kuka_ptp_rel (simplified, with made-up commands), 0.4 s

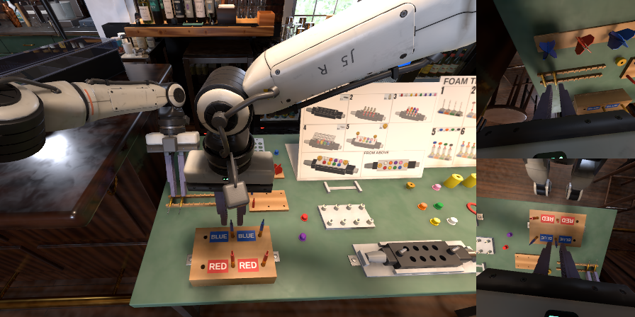R joints 126 4 -118 105 -57 62 83, 356 18 987, 0 0 -100, 1 100 0, 20. L joints 95 15 -122 50 130 -96 31, 483 176 903, -50 -3 -87, 6 -100 0, 17. Torso joints 378. Base. Camera 152 2 1351, 72 1 -69, 2 -100 0

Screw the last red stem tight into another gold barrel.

R: PTP_REL {A1 -2.30, A2 4.17, A3 5.67, A4 -2.84, A5 -1.44, A6 8.09, A7 -25.28}
L: PTP_REL {A1 -0.04, A2 -0.07, A3 0.00, A4 -0.15, A5 0.00, A6 -0.05, A7 -0.05}
